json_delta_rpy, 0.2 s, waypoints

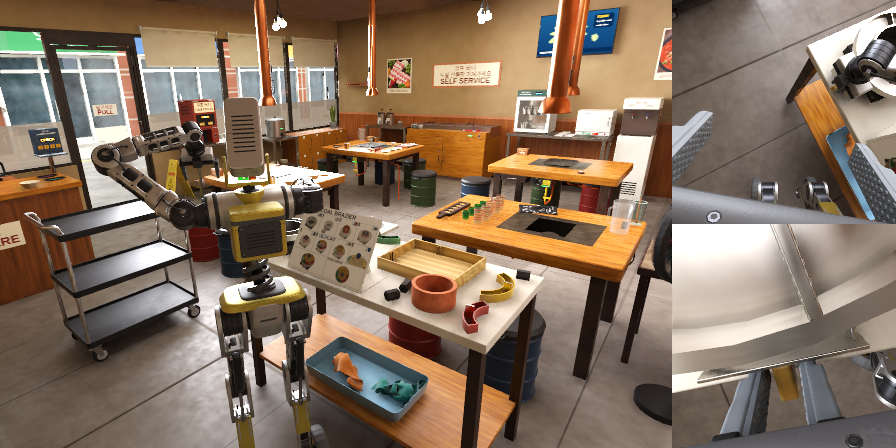R 500 -79 25, 0 0 -100, -88 -48 0, 24. L 320 139 457, 49 -9 -87, -17 -98 0, 110. Base. Camera -1380 190 798, 89 -32 -33, -34 -94 -3

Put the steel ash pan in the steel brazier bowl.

{"right": {"position": {"x": -0.1, "y": 0.1, "z": 0.1}, "rotation": {"roll": -0.6, "pitch": -0.4, "yaw": 0.0}}, "left": {"position": {"x": 0.0, "y": -0.1, "z": 0.0}}, "base": {"forward": -0.2, "left": 0.0, "turn_left": 0.0}}
